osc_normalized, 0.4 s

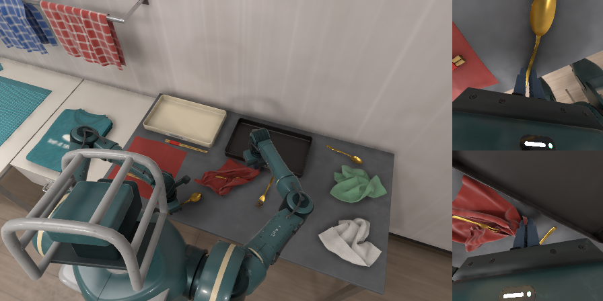R 568 -167 43, 0 0 -100, 64 -77 0, 3. L 295 89 28, 0 0 -100, -66 -75 0, 8. Base. Camera -62 -287 1122, 52 21 -83, 34 -94 -3

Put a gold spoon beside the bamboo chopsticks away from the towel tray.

[-0.001, -0.002, -0.001, 0.000, 0.000, 0.000, 1.00, -0.007, 0.013, 0.000, 0.000, 0.000, 0.000, 0.92, 0.000, 0.000, 0.000]
